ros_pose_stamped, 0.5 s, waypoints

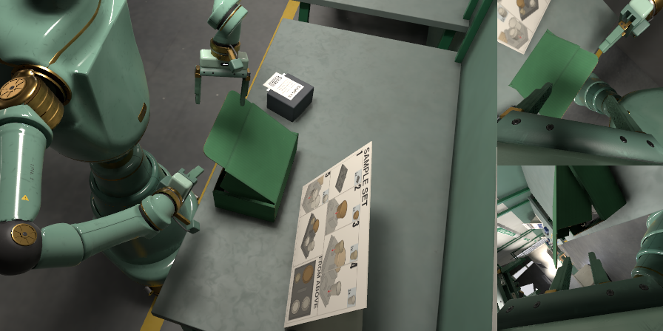R 344 -184 203, 22 85 -48, -43 -36 -83, 32. L 386 -26 329, -8 -32 -94, -96 -24 16, 100. Base. Camera 599 -761 1155, -11 55 -83, 99 17 -2
right_pose: {position: {x: 0.3443, y: -0.1839, z: 0.2026}, orientation: {x: -0.824, y: 0.247, z: 0.022, w: 0.510}}
right_gripper: {position: 0.0321}
left_pose: {position: {x: 0.3865, y: -0.0260, z: 0.3290}, orientation: {x: 0.784, y: -0.598, z: 0.066, w: 0.154}}
left_gripper: {position: 0.1005}
base: {forward: 0.0000, left: 0.0000, turn_left: 0.000}

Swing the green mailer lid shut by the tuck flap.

right_pose: {position: {x: 0.3559, y: -0.1673, z: 0.2532}, orientation: {x: -0.715, y: 0.318, z: 0.115, w: 0.612}}
left_pose: {position: {x: 0.4101, y: -0.0561, z: 0.3180}, orientation: {x: 0.694, y: -0.710, z: -0.036, w: 0.113}}
base: {forward: -0.0004, left: -0.0004, turn_left: 0.001}
